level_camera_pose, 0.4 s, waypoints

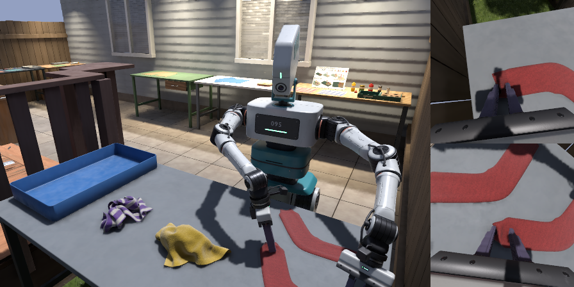R 199 722 834, 25 96 -9, -8 -8 -99, 37. L 344 721 544, -36 88 -31, -76 -9 65, 20. Base. Camera 739, 0 37 93, 100 1 0
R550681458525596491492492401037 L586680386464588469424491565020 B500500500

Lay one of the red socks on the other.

R550681456525596488491490401002 L584681387463588471425490565000
